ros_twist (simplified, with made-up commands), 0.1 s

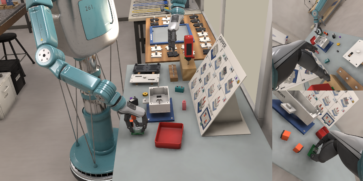R 536 -298 827, 0 0 -100, 84 54 0, 19, tips 15 23 124, 16 70 125, 6 44 74. L 462 147 1018, 0 0 -100, -34 94 0, 96, tips 15 12 123, 21 -106 124, 4 -106 125. Base. Camera 1156 -1082 1599, -53 68 -51, 82 57 -9

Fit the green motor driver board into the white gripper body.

right_twist: {linear: {x: 0.000, y: 0.000, z: 0.000}, angular: {x: 0.00, y: 0.00, z: 0.00}}
right_gripper: {position: 0.015}
right_thumb: {thumb_x: -0.001, thumb_y: 0.026, thumb_z: 0.000}
right_index: {index_x: -0.009, index_y: -0.027, index_z: 0.000}
right_middle: {middle_x: 0.000, middle_y: 0.000, middle_z: 0.000}
left_twist: {linear: {x: 0.000, y: 0.000, z: 0.000}, angular: {x: 0.00, y: 0.00, z: 0.00}}
left_gripper: {position: 0.096}
left_thumb: {thumb_x: 0.000, thumb_y: 0.000, thumb_z: 0.000}
left_index: {index_x: 0.000, index_y: 0.000, index_z: 0.000}
left_middle: {middle_x: 0.000, middle_y: 0.000, middle_z: 0.000}
cmd_vel: {linear: {x: 0.000, y: 0.000}, angular: {z: 0.00}}
